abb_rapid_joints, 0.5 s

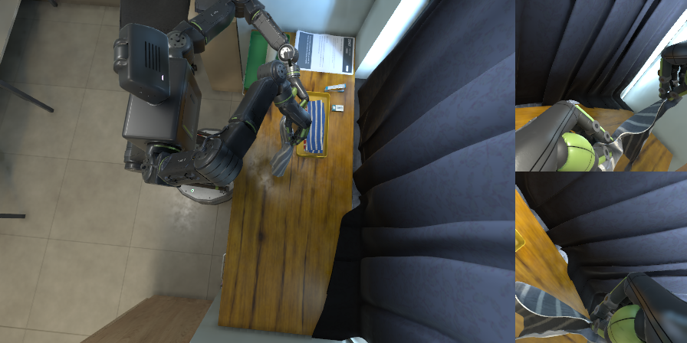R joints 137 5 -113 92 -86 102 -114, 459 -82 1122, -10 -60 -79, 99 -15 -1, 0, tips 14 42 124, 21 50 125, 3 51 127, -12 47 122, -27 49 109. L joints 80 56 -84 107 140 -28 17, 455 46 1017, -37 -86 -35, -92 40 -1, 0, tips 16 -42 125, 26 -51 126, 4 -50 125, -13 -46 122, -28 -49 110. Torso joints 355. Base. Camera 367 -360 1922, -2 20 -98, 100 8 0
T_ROB_R: MoveAbsJ [137.1,5.4,-113.2,91.8,-85.9,102.0,-113.6], vmax, fine, tool0;
T_ROB_R: g_MoveTo 0.0;
T_ROB_R: Set_thumb [14.0,41.7,124.4];
T_ROB_R: Set_index [20.8,49.7,125.4];
T_ROB_R: Set_middle [3.5,51.4,126.8];
T_ROB_R: Set_ring [-12.2,47.3,122.0];
T_ROB_R: Set_little [-27.4,49.0,109.1];
T_ROB_L: MoveAbsJ [79.6,56.3,-84.3,107.2,139.8,-27.8,17.2], vmax, fine, tool0;
T_ROB_L: g_MoveTo 0.0;
T_ROB_L: Set_thumb [16.4,-42.1,124.7];
T_ROB_L: Set_index [25.5,-50.9,125.9];
T_ROB_L: Set_middle [4.3,-49.8,125.2];
T_ROB_L: Set_ring [-13.0,-46.5,121.7];
T_ROB_L: Set_little [-27.7,-49.3,109.5];
Set_torso [355.4];
Set_base [0.0,0.0,0.0];

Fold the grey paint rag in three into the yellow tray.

T_ROB_R: MoveAbsJ [135.0,12.5,-108.1,97.8,-86.6,92.2,-108.7], vmax, fine, tool0;
T_ROB_R: Set_thumb [17.4,63.3,114.3];
T_ROB_R: Set_index [19.6,36.4,119.3];
T_ROB_R: Set_middle [4.5,43.1,122.2];
T_ROB_R: Set_ring [-12.2,48.1,122.0];
T_ROB_R: Set_little [-27.2,49.2,109.1];
T_ROB_L: MoveAbsJ [96.4,60.3,-92.3,108.0,124.6,-37.2,28.5], vmax, fine, tool0;
T_ROB_L: Set_thumb [17.8,-65.2,114.6];
T_ROB_L: Set_index [19.4,-37.4,120.0];
T_ROB_L: Set_middle [4.6,-44.4,122.7];
Set_torso [359.4];
Set_base [0.1,0.0,0.0];
